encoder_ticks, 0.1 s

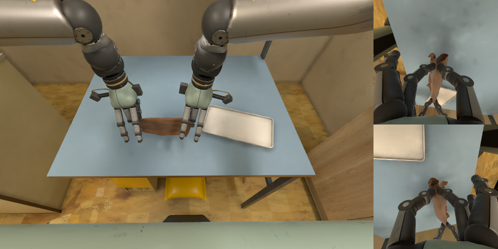R joints 111 21 -109 106 -65 21 6, 472 -23 114, -8 16 -98, -98 14 10, 0, tips 0 -10 144, 23 77 145, 0 7 147, -23 78 145. L joints 116 40 -115 113 -68 23 -18, 471 161 115, -10 -15 -98, 100 -2 -9, 0, tips 0 11 144, 23 -78 145, 0 -6 147, -23 -86 142. Torso joints 677. Base. Camera 128 -1 573, 57 -1 -82, -1 -100 0
3315,2287,811,3259,1309,2288,2114,0,0,-10,144,23,77,145,0,7,147,-23,78,145,3367,2502,734,3335,1274,2304,1847,0,0,11,144,23,-78,145,0,-6,147,-23,-86,142,677,0,0,2048

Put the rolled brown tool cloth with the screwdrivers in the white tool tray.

3316,2287,811,3259,1308,2288,2113,0,0,16,129,23,78,145,0,-31,119,-23,78,145,3367,2503,733,3335,1274,2304,1846,0,0,-15,130,23,-78,145,0,32,118,-23,-86,142,677,0,-5,2048
